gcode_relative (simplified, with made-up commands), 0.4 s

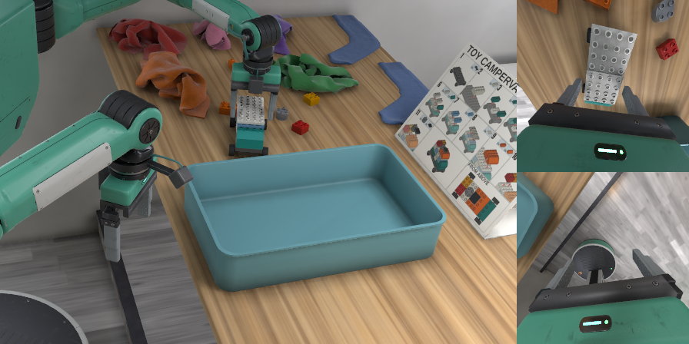R 506 -204 226, 0 0 -100, 0 -100 0, 110. L 531 456 91, 0 0 -100, 96 30 0, 79. Base. Camera 891 -1080 1025, -17 80 -57, 96 27 10

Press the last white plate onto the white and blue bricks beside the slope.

T1 G91 G1 X-0.3 Y0.0 Z0.2
T2 G91 G1 X0.0 Y-0.3 Z14.2 A-0.1 B0.0 C0.0 S78.6
